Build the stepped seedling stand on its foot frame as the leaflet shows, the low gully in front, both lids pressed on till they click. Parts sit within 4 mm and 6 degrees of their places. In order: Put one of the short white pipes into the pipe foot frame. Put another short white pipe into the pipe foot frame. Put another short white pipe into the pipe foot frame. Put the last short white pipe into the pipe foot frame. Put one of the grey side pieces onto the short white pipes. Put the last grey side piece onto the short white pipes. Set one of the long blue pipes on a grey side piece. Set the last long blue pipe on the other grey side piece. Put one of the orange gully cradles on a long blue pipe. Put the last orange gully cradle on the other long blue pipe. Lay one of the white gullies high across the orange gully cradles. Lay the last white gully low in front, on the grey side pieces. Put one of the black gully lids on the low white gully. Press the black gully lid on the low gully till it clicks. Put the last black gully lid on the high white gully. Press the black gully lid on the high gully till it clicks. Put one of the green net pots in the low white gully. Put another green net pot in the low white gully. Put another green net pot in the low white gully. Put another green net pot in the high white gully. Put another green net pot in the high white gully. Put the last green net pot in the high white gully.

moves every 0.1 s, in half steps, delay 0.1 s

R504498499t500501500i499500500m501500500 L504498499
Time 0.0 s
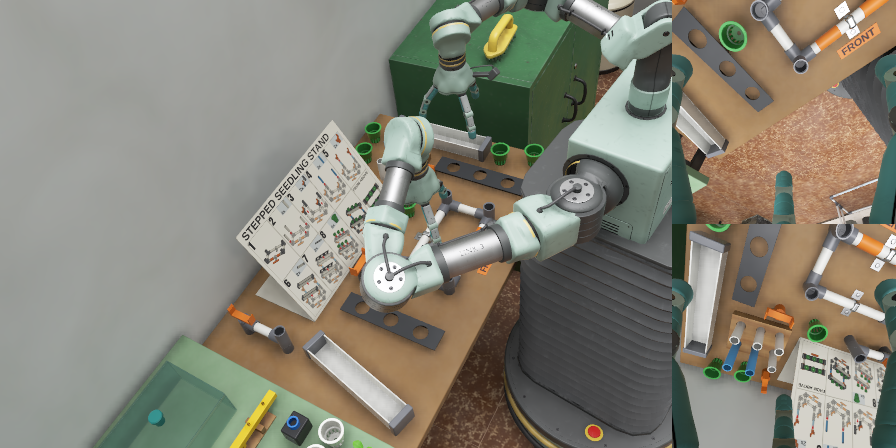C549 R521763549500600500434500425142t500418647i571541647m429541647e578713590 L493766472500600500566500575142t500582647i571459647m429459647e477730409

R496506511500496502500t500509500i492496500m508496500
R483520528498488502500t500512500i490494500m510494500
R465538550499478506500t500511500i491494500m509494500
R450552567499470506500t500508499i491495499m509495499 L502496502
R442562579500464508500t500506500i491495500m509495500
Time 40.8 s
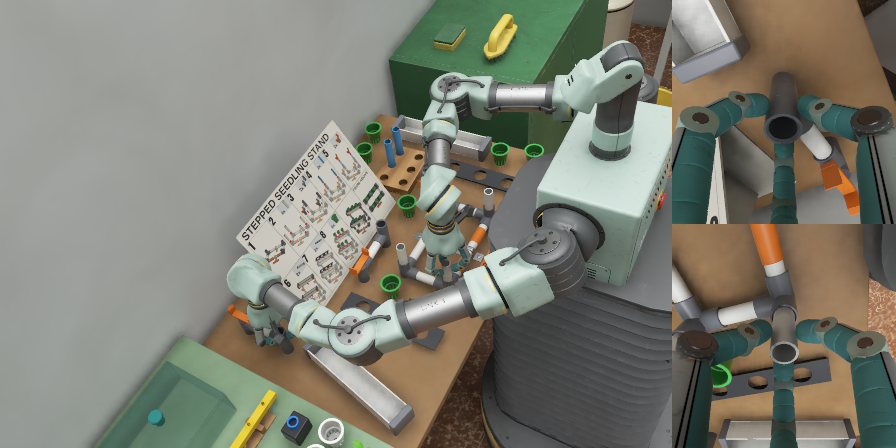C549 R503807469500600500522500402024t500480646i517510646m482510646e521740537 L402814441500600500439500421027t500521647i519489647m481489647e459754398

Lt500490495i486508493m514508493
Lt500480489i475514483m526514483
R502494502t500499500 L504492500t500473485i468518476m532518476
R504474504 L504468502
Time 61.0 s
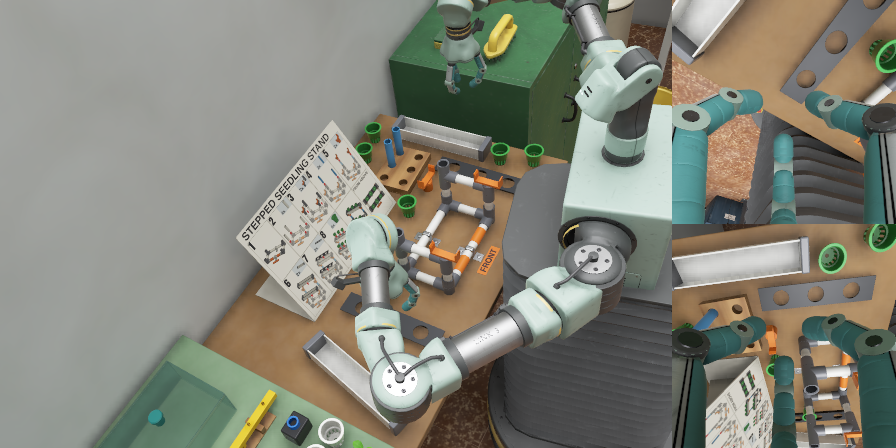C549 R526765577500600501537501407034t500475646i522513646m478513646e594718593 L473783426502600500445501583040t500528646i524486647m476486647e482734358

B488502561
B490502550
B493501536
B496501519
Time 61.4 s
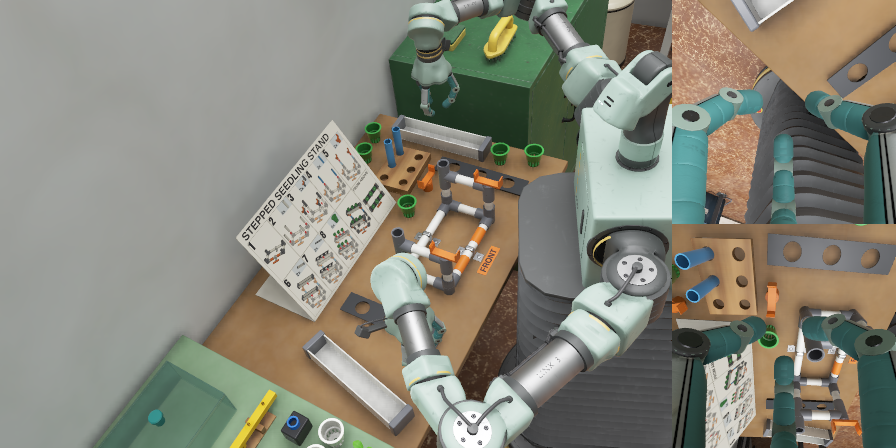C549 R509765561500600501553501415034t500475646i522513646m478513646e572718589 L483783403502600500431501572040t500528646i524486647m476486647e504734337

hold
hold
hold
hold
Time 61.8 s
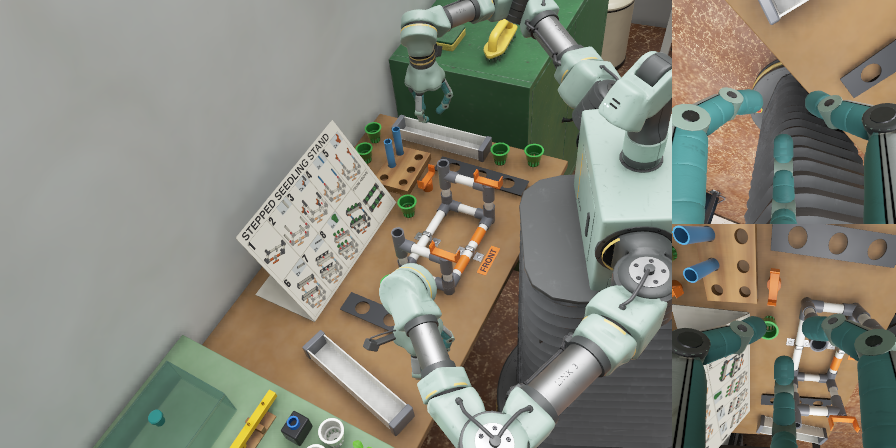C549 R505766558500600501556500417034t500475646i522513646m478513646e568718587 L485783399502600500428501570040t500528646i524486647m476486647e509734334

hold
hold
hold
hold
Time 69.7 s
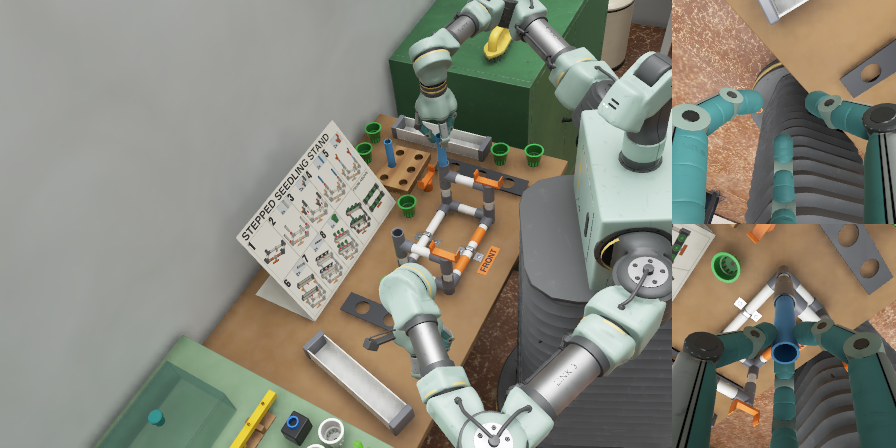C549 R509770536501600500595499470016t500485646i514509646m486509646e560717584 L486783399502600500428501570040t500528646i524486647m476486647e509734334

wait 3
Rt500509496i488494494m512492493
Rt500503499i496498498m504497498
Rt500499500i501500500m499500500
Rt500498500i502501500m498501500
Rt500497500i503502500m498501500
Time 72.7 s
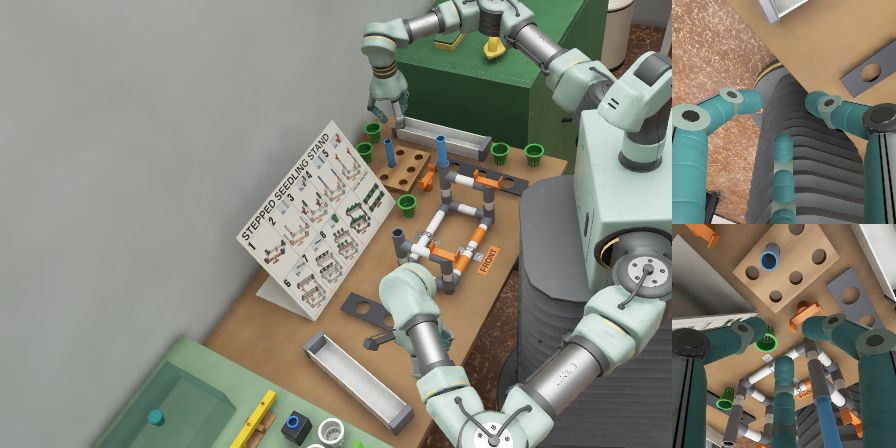C549 R482778571501600500598499479034t500476646i522513646m478513646e552719581 L486783400502600500428501570040t500528646i524486647m476486647e509734334

R468592541501496503500
R481580525
R492552510
R498526504
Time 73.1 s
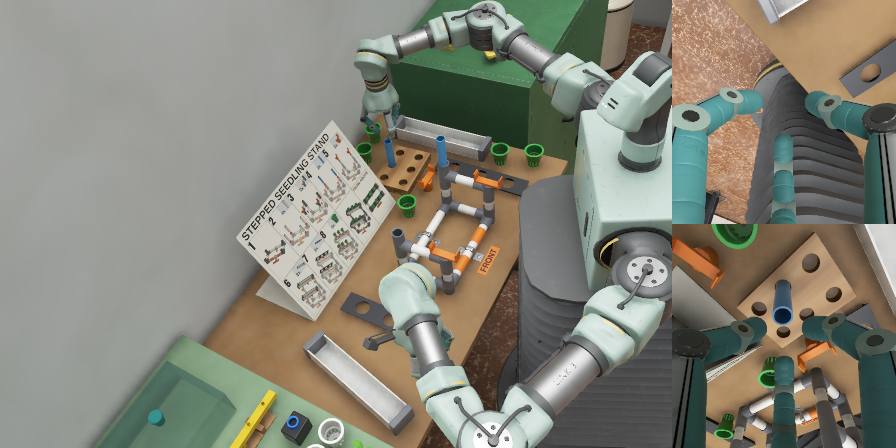C549 R476794578500600500598500481034t500476646i522513646m478513646e547726579 L485783400502600500428501570040t500528646i524486647m476486647e509734334

hold
hold
hold
R502510496
R502522494
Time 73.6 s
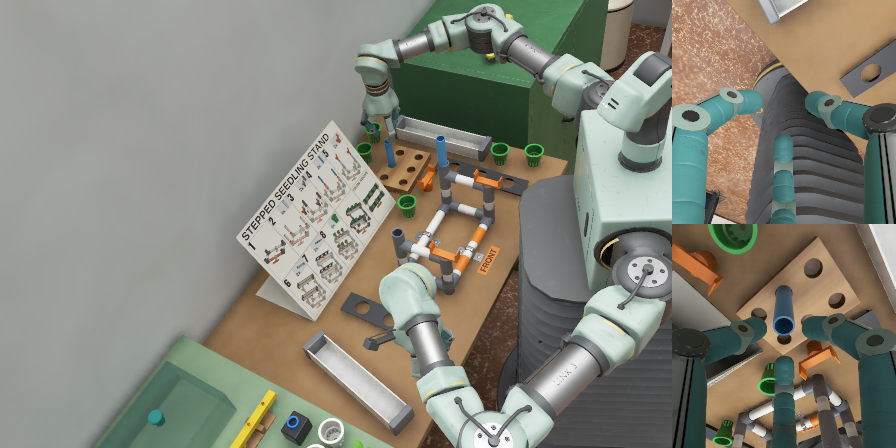C549 R475796578500600500598500481034t500476646i522513646m478513646e546728579 L486783399502600500428501570040t500528646i524486647m476486647e509734334

R502536494
R502542496
R503540499
R503534499e490512494
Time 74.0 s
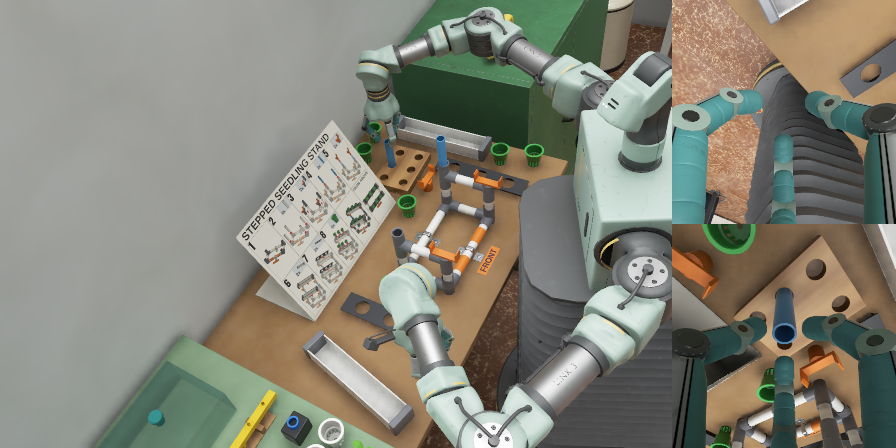C549 R475801578500600500598500481034t500476646i522513646m478513646e546731579 L486783399502600500428501570040t500528646i524486647m476486647e509734334

R503520499
hold
hold
hold
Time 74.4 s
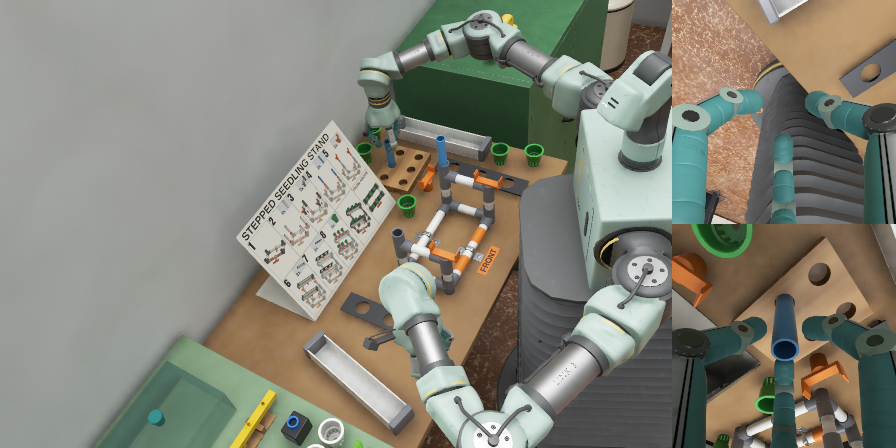C549 R475806578500600500598500481034t500476646i522513646m478513646e545732579 L485783400502600500428501570040t500528646i524486647m476486647e509734334

hold
Rt500504500i497498500m503498500
hold
Rt500504500m503498500
Rt500504500i497498500m504498500
Rt500504500i497498500m504498500
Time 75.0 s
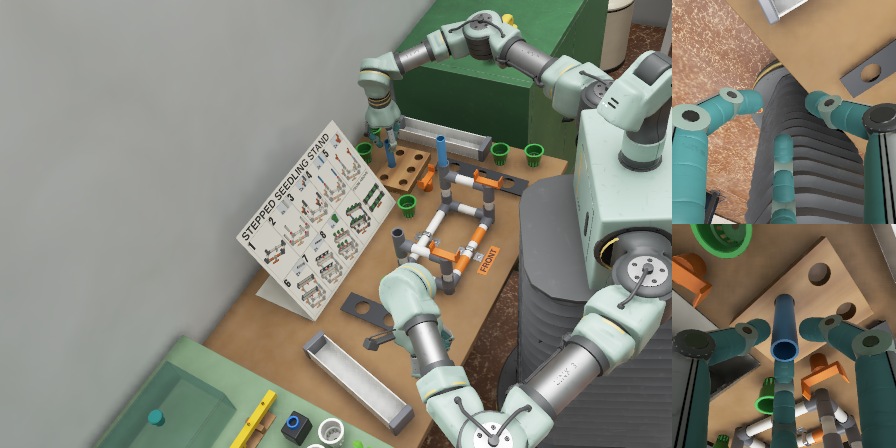C549 R475806578500600500598500481027t500479646i519511646m481511646e545732579 L486783400502600500428501570040t500528646i524486647m476486647e509734334

Rt500504500m504498500
Rt500504500i497498500m504498500
Rt500504500i497498500m504497500
Rt500501500i500501500m500499500
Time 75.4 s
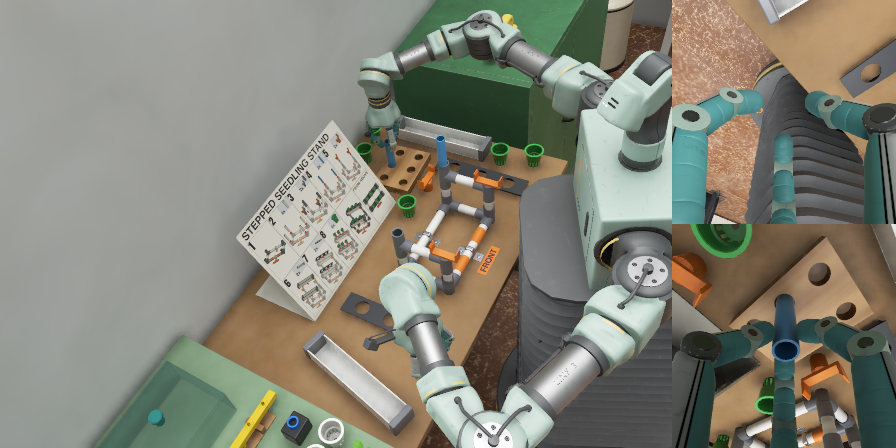C549 R475806578500600500598500481019t500484647i517509646m485509647e545732579 L486783399502600500428501570040t500528646i524486647m476486647e509734334

Rt500505497i493497497m507495496
Rt500510495i487493493m513492492
Rt500513493i483490490m518490489
R503484499m517490490
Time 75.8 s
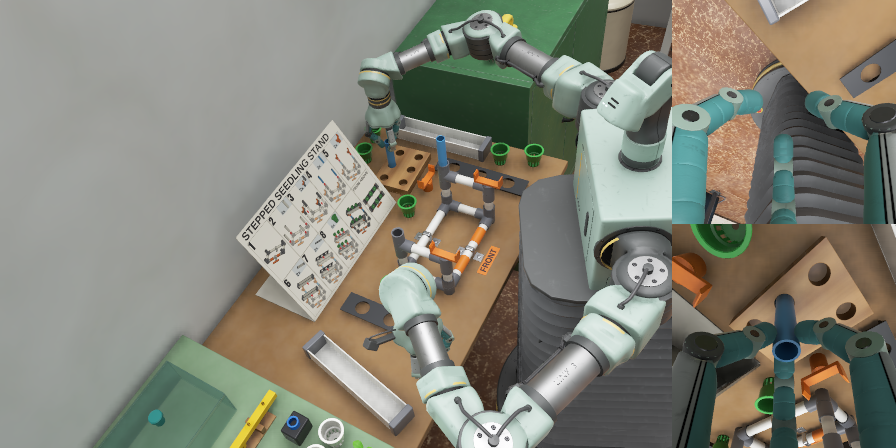C549 R475806578500600500598500481017t500485646i516509646m486508646e545732579 L485783400502600500428501570040t500528646i524486647m476486647e509734334

R503460497
R502438484m516491491
R503426460500502500500
R503424430
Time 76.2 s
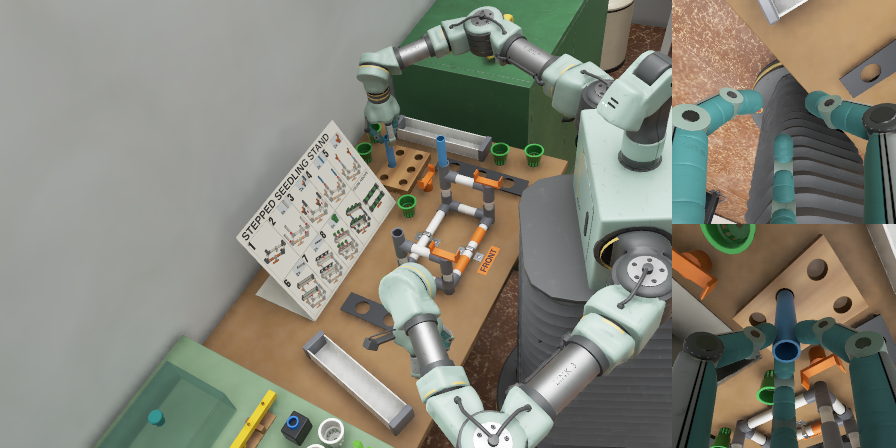C549 R475800577500600500598500481016t500485646i515508645m486508646e546730579 L485783400502600500428501570040t500528646i524486647m476486647e509734334

R503424404500504500500
R502424386500504500500
R503426378500504500500
R504428374500504500500
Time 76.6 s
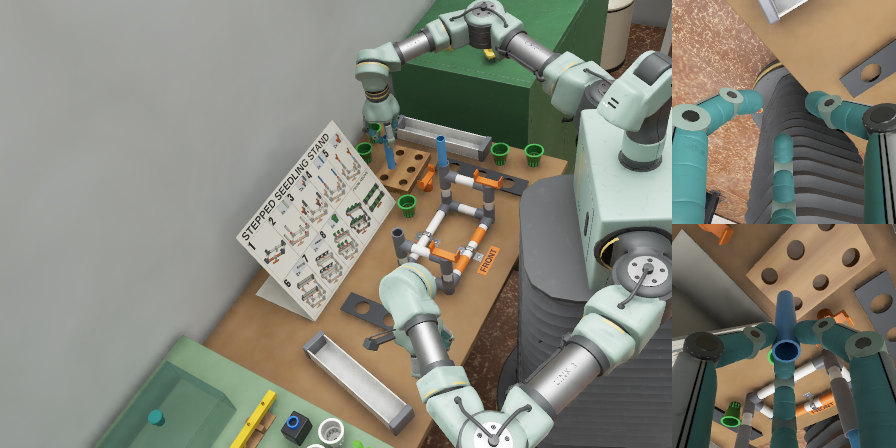C549 R476788562499600500598501479016t500485646i515508645m486508646e545724578 L486783400502600500428501570040t500528646i524486647m476486647e509734334

R505430372
R505432372498504499500
R505434372498504499500
R503436372498506499500
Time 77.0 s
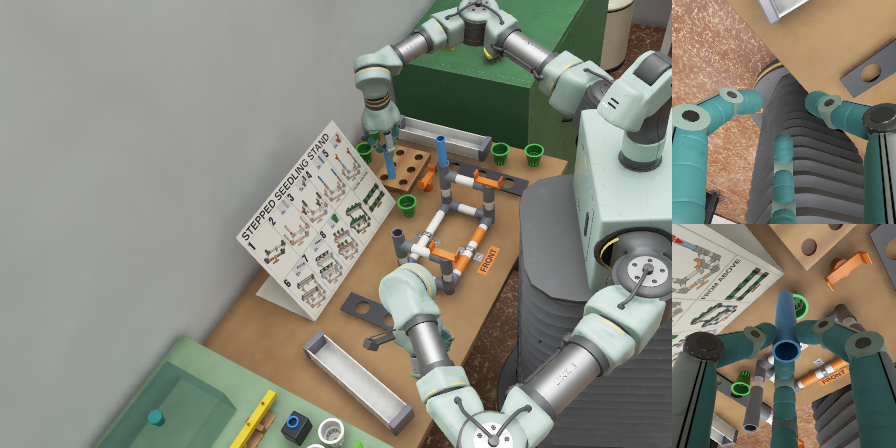C549 R476777541499600500597501477016t500485646i515508645m486508646e540718574 L486783399502600500428501570040t500528646i524486647m476486647e509734334

R504438370
R505440368500506500500
R505442368
R505444368500504500500
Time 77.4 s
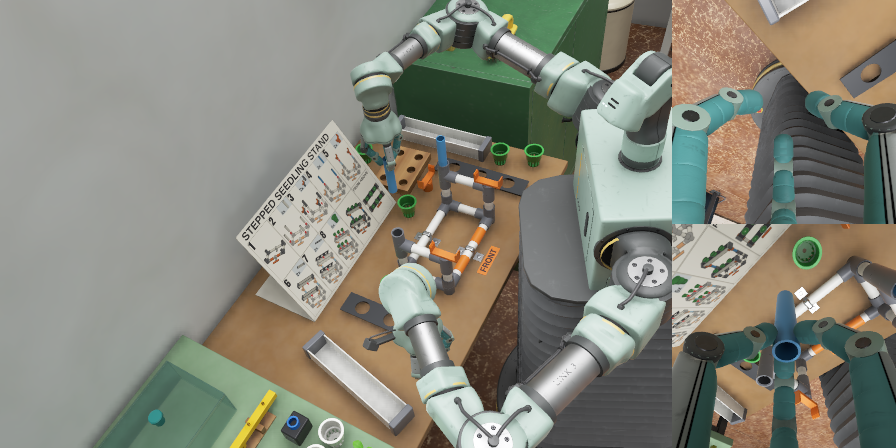C549 R477767520500600500596500474016t500485646i515508645m486508646e532712566 L485783399502600500428501570040t500528646i524486647m476486647e509734334

R503448367500504500500
R504456370498504499500
R504464376498504499500
R504482396498504499500
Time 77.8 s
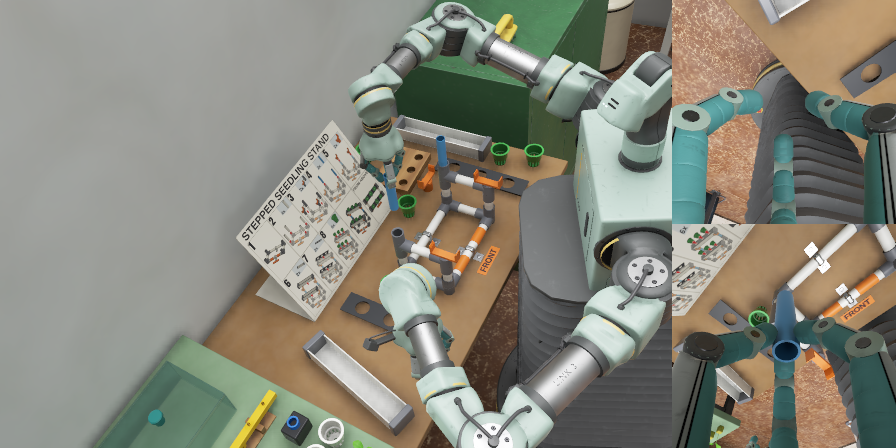C549 R477759498500600500596500472016t500485646i515508645m486508646e523707554 L485783399502600500428501570040t500528646i524486647m476486647e509734334

R504504422500504500500
R505518452
hold
R502508494
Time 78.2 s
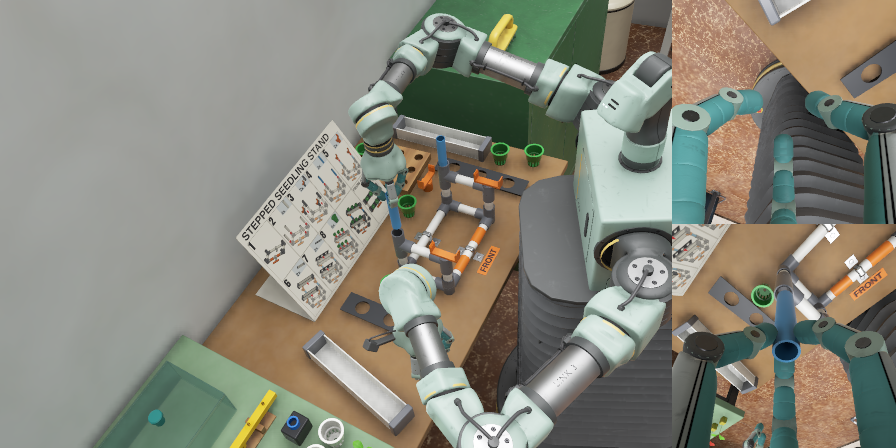C549 R477760485500600501595500470016t500485646i515508645m486508646e517706544 L485783399502600500428501570040t500528646i524486647m476486647e509734334

hold
hold
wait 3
R503498503
hold
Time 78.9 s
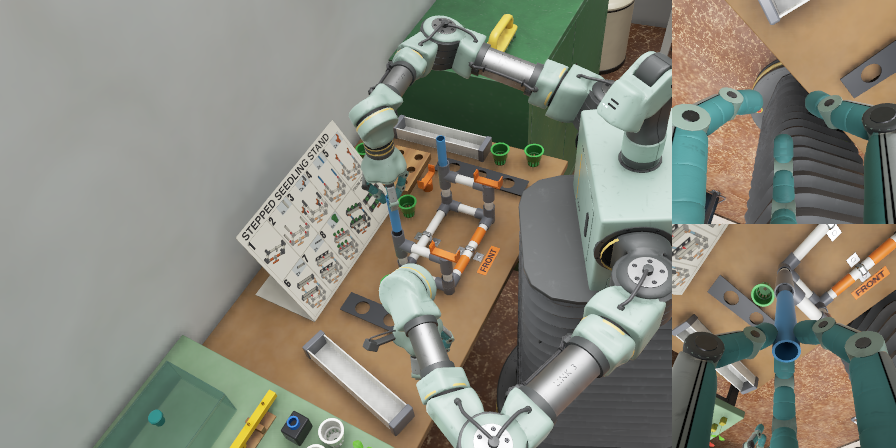C549 R477761485500600500595500470016t500485646i515508645m486508646e516707543 L485783399502600500428501570040t500528646i524486647m476486647e509734334

R505498504
hold
hold
hold
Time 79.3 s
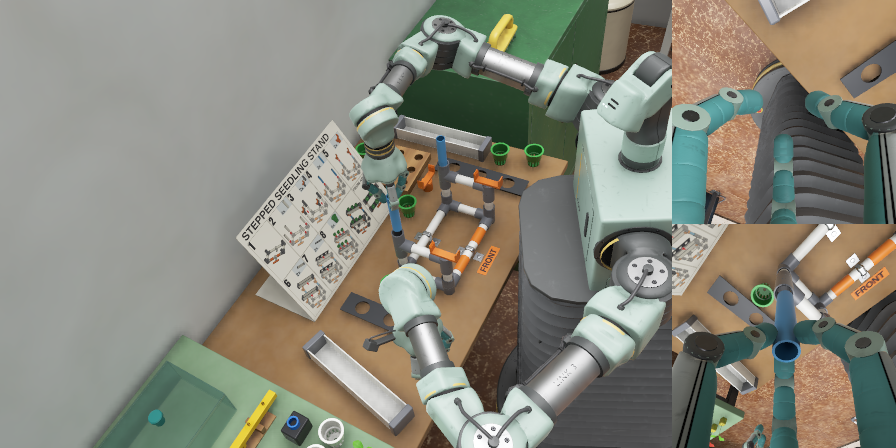C549 R478761485500600500595500470016t500485646i515508645m486508646e516707544 L485783399502600500428501570040t500528646i524486647m476486647e509734334

R499504502
R497510503
R497514503
R499516502
R502518501
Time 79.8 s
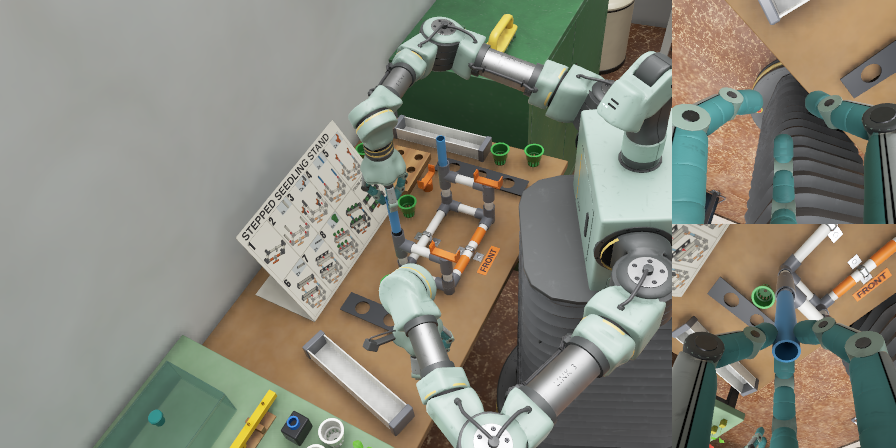C549 R477762485500600500595500470016t500485646i515508645m486508646e516708544 L485783399502600500428501570040t500528646i524486647m476486647e509734334

R504522502
R504528502
R504534502
R504534502
